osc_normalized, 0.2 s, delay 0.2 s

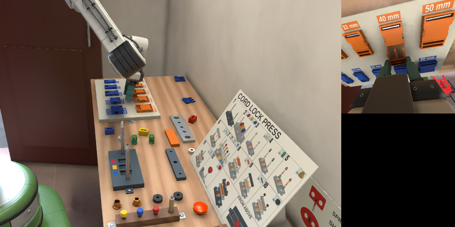R 550 16 47, -20 5 -98, -25 -97 0, 44. Base. Camera 54 -1234 681, 44 76 -47, 88 -47 6

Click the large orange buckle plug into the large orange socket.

[0.077, -0.021, -0.014, 0.000, 0.000, 0.000, 0.24, 0.000, 0.000, 0.000]
